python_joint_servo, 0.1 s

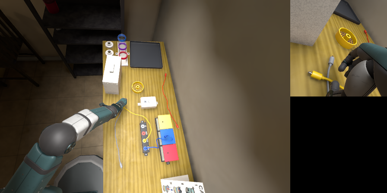R joints 36 59 91 -7 8, 590 -355 850, 6 6 -100, 75 -67 0, 14, tips 17 26 107, 17 67 108, 6 44 74. Torso joints 718. Base. Camera 256 -380 1818, 39 -15 -91, -5 -99 14
arm.servo_j([0.621, 1.034, 1.582, -0.128, 0.134])
arm.gripper.move(0.014)
arm.move_thumb(0.017, 0.026, 0.107)
arm.move_index(0.017, 0.067, 0.108)
arm.move_middle(0.006, 0.044, 0.074)
torso.move(0.718)
base.move(0.000, 0.000, 0.000)

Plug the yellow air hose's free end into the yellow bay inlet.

arm.servo_j([0.615, 1.052, 1.564, -0.124, 0.127])
arm.move_index(0.017, 0.066, 0.108)
